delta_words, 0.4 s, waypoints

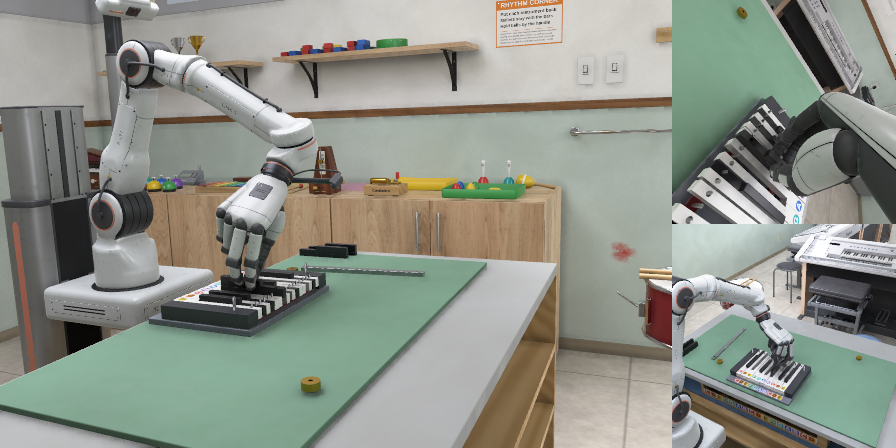R -179 307 1221, -26 96 9, -34 0 -94, 7, tips 22 53 177, 33 82 178, 8 81 177, -14 61 80, -31 60 72. Base. Camera 387, -1 17 99, 100 4 0

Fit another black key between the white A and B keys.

R left 1 down 8 away 1 tipnear 1 tipright 2 close 7t503519493i498490496m500493497r500500499l501500500
